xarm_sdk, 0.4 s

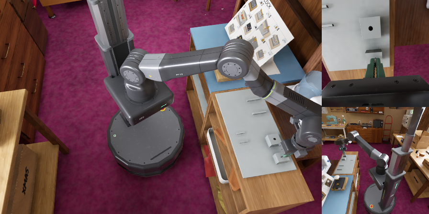R 686 343 70, 0 0 -100, 42 91 0, 3. Base. Camera 714 -268 1044, -46 26 -85, 55 84 -4
arm.set_servo_cartesian([686.5, 342.9, 69.9, -179.7, 0.0, 155.4])
arm.set_gripper_position(27)
base.move(0.0, 0.0, 0.0)

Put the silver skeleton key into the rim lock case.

arm.set_servo_cartesian([686.5, 342.5, 82.0, -179.8, 0.0, 155.4])
arm.set_gripper_position(0)
